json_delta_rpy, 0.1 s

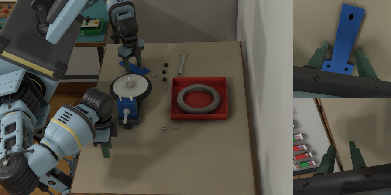R 359 -339 168, 0 0 -100, 1 100 0, 30. L 357 288 15, 0 0 -100, 65 76 0, 56. Base. Camera 679 -1379 1322, -12 74 -66, 99 9 -9

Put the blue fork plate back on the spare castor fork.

{"left": {"position": {"x": 0.0, "y": 0.1, "z": -0.8}}}
